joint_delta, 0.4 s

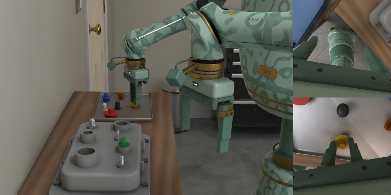R joints -32 51 14 92 78 -82 21, 203 -547 32, -1 0 -100, -9 -100 0, 29. L joints 71 28 -90 103 102 -102 108, 397 91 191, 0 0 -100, 0 -100 0, 110. Torso joints 513. Base. Camera 868 689 525, -47 -82 -33, -87 49 1

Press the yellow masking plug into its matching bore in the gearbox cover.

R497501502503502499502471 B500500500
